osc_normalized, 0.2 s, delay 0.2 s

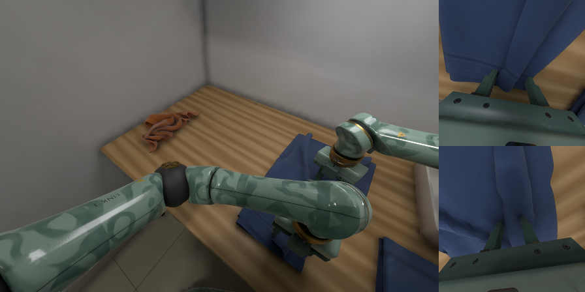R 484 -296 801, -8 -7 -99, -77 -63 11, 37. L 306 -151 813, -1 -1 -100, -51 -86 1, 60. Base. Head 7 47. Camera 194 9 1260, 67 8 -74, 12 -99 0

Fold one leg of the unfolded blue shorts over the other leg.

[-0.002, -0.002, -0.013, 0.000, 0.000, 0.000, 0.33, 0.000, 0.000, 0.000, 0.000, 0.000, 0.000, -0.10, 0.000, 0.000, 0.000, 0.000, 0.000]
